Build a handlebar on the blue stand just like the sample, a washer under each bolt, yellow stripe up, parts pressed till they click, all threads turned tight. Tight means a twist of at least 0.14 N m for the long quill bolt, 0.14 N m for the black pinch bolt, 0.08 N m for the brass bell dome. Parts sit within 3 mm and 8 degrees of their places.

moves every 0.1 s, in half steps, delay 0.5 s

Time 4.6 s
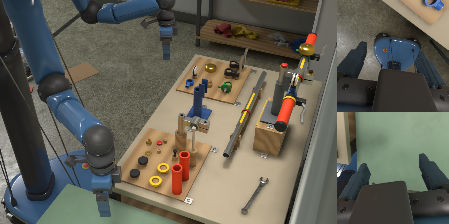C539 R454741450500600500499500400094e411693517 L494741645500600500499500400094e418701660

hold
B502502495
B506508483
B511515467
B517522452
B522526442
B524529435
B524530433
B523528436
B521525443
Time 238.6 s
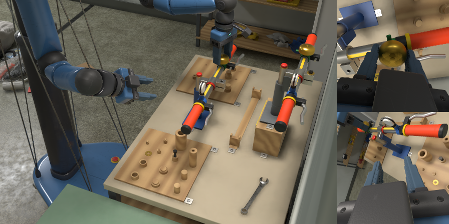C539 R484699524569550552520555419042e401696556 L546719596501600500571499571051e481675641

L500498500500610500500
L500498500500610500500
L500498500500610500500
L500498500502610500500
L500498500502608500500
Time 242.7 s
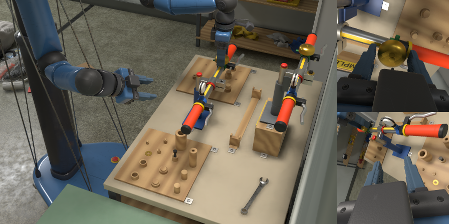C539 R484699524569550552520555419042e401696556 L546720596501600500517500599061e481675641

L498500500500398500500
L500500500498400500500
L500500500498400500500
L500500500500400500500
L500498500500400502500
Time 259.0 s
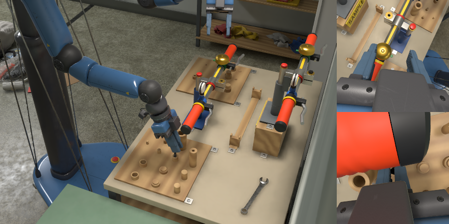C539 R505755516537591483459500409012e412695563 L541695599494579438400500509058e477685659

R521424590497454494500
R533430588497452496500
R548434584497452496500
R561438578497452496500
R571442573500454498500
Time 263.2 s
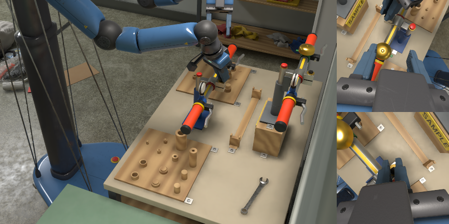C539 R545719568533591524561499420012e448675567 L541695599494578438400500509058e477685659

R498498500495500507500
R496500499490500516500
R495502497480500527500
R493502495471498536500
R491500495471484534500
R493500495475464526500
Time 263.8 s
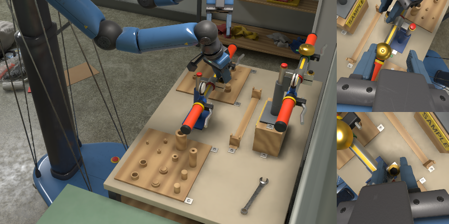C539 R546720568533591524561499420028e448675567 L541695599494578438400500509058e477685659

R495498497484438514500
R496496499493416505500
R496498499498406502500
R498500500500404500500
R500500500502404500500
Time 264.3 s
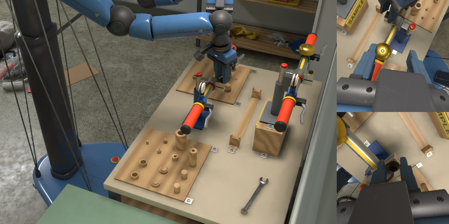C539 R544720567511599508563500422028e460662571 L541695599495579438400500509058e477685659

R500500500502402500500
R502500500500402500500
R500502502500404500500
R500500502500406500500
R498500500500414500500
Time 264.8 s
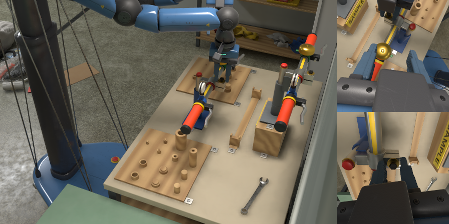C539 R543720567500600500600500491028e464656572 L541695599495579438400500509058e477685659

R500500500500438500500
R500500500500462500472
R500498500500480500500
hold
hold
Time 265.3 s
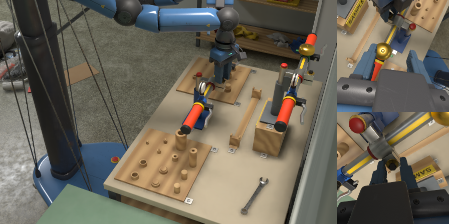C539 R543721567499600500567501574028e464656572 L541695599494578438400500509058e477685659

hold
hold
R500500500502508500500
R500500500502546498500
R500500500500586498500
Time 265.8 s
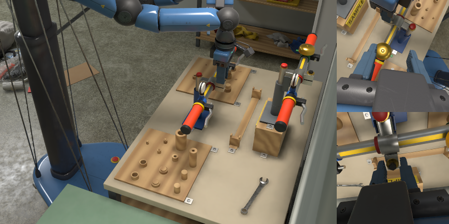C539 R543720567499600500538501593021e464656572 L541695599494578438400500509058e477685659

R500500500500604500500
R500500502500606500500
R500500502500608500500
R500500502500608500500
R500500502500608500500
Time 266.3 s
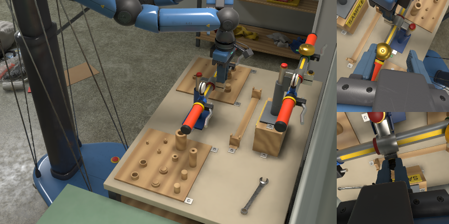C539 R543721567500600500552500585012e464656572 L541695599494578438400500509058e477685659

R500500502500606500500
R500500502500606500500
R500500502500608500500
R500500502500608500500
R500500502500606500500
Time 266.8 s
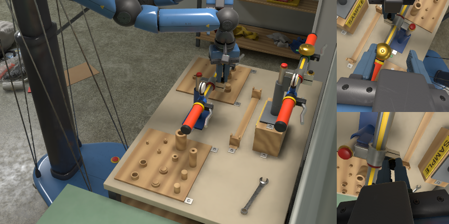C539 R543721567500600500600500501012e464656572 L541695599494579438400500509058e477685659

R500500502500608500500
R500500500500608500500
R500500500500606500500
R500500500500606500500
R500500500500608500500
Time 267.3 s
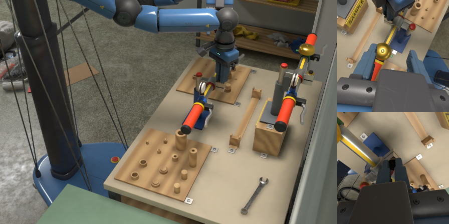C539 R543721567500600500552500415012e464657572 L541695599495579438400500509058e477685659

R500500500500608500500
R500500500500608500500
R500500500500606500500
R500500500500606500500
R500500500500608500500
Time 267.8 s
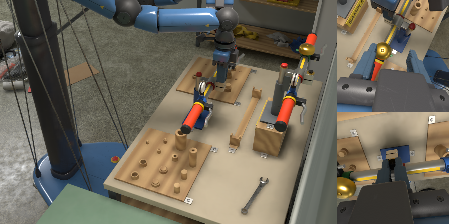C539 R543721567500600500454500411012e464657572 L541695599495578438400500509058e477685659

R500500500500608500500
R500500500500606500500
R500500500500606500500
R500500500500608500500
R500500500500608500500
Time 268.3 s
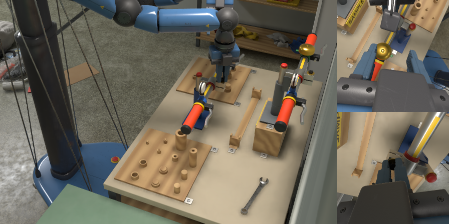C539 R543721567500600500401500483012e464657572 L541695599495578438400500509058e477685659

R500500500500600500500
R500500500500562500500
hold
hold
R500500500500500500500
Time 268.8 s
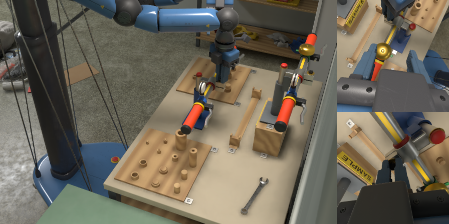C539 R543721567500600500443500582012e464656572 L541695599494578438400500509058e477685659

R500500500500500500511
hold
hold
hold
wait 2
R498498500500492500500
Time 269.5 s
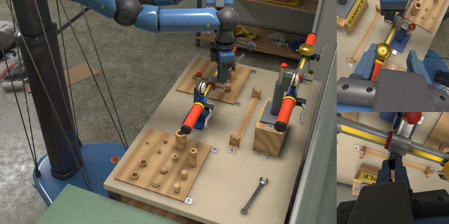C539 R543721567500600500488500599012e464656572 L541695599494578438400500509058e477685659

R498498500500452500500
R498500500500410500500
R500500500500390500500
R500498500500386500500
R500498500500386500500
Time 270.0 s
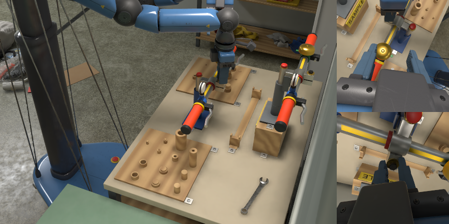C539 R544721567500600500487500599023e464656572 L541695599494578438400500509058e477685659

R498500500500386500500
R498500500500386500500
R500498500500386500500
R500498500500386502500
R498500500500386502500
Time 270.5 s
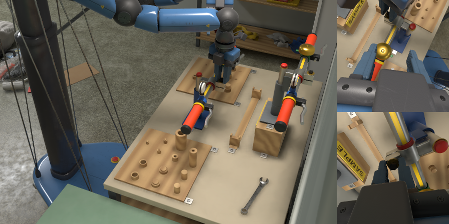C539 R543721567500600500414500551023e464656572 L541695599494578438400500509058e477685659

R500500500500386500500
R500498500500388500500
R500498500500388500500
R498498500500386500500
R498500500500386500500
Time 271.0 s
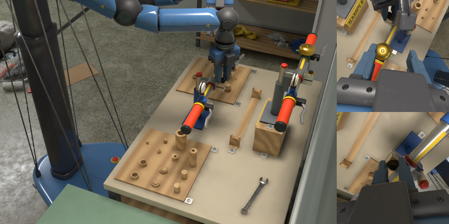C539 R543721567499600500415499447023e464656572 L541695599494578438400500509058e477685659

R500500500500386502500
R500500500500388502500
R500498500500388500500
R498498500500386500500
R498498500500386500500
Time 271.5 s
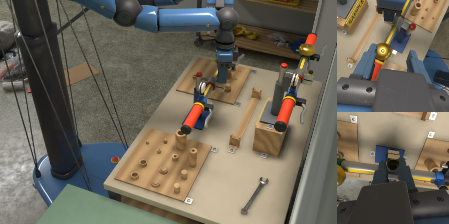C539 R543720567500600500507500400023e464657572 L541695599494578438400500509058e477685659

R500500500500386500500
R500500500500386500500
R500498500500386500500
R500498500500394500477
R498500500500436500500
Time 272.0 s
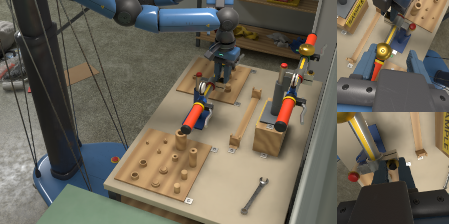C539 R543720567500600500592500460023e464656572 L541695599494578438400500509058e477685659

R498500500500478500500
hold
hold
hold
R500500500500508500500
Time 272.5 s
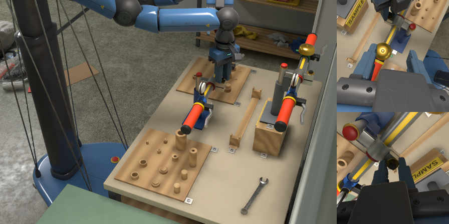C539 R544720567500600500582500557023e464656572 L541695599494578438400500509058e477685659

R500500500500548500500
R500500500500592500500
R500500500500610500500
R500500500500614500500
R500500500500614500500
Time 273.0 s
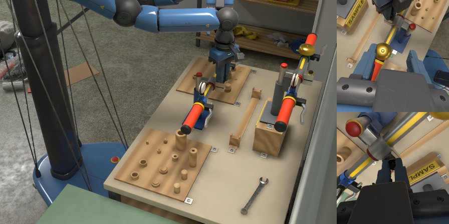C539 R543721567500600500580500561012e464657572 L541695599494578438400500509058e477685659

R500500500500614500500
R500500500500614500500
R500500500500612500500
R500500500500614500500
R500500500500614500500
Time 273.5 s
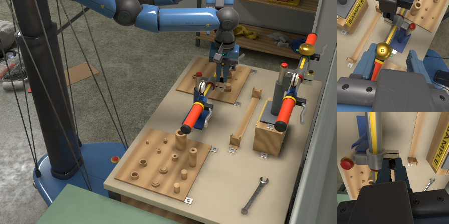C539 R543721567499600500597500474012e464656572 L541695599494578438400500509058e477685659

R500500500500614500500
R500500500500612500500
R500500500498614500500
R500500500498614500500
R500500500500614500500
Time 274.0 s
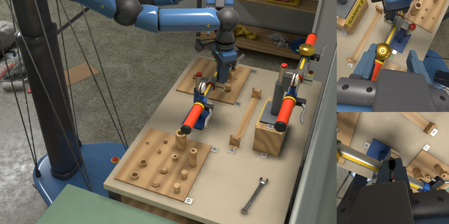C539 R543721567499600500532500405012e464656572 L541695599494578438400500509058e477685659

R500500500500614500500
R500500500498614500500
R500500500498612500500
R500500500500614500500
R500500500500614498500
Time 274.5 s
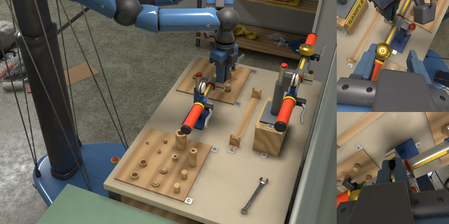C539 R543721567499600500424500436012e464656572 L541695599494578438400500509058e477685659

R500500500498614500500
R500500500500614500500
R500500500500612498500
R500500500498606500500
R500500500500566500500
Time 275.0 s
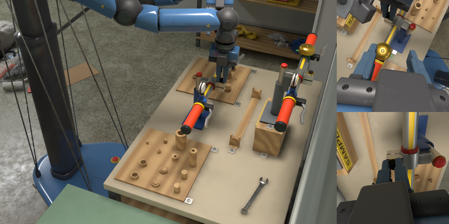C539 R543721567499600500408499538012e464656572 L541695599494578438400500509058e477685659

R500500500500522500500
hold
hold
R500500500500500500511
hold
